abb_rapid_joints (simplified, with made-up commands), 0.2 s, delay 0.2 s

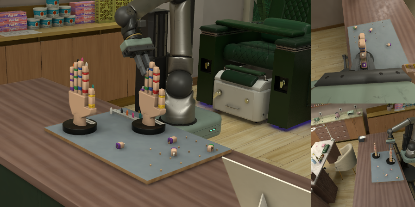R joints 49 -14 -32 119 34 65 -86, 193 -334 225, 63 -8 -77, -13 -99 0, 18. Torso joints 318. Base. Camera 1485 -1541 670, -68 66 -30, 69 72 3
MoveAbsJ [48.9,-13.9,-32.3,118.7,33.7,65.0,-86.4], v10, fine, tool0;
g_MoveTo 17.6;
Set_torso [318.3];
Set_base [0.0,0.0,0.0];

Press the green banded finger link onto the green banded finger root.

MoveAbsJ [48.8,-14.0,-32.3,118.7,33.3,65.0,-86.0], v10, fine, tool0;
g_MoveTo 32.6;
Set_base [0.1,0.0,0.0];
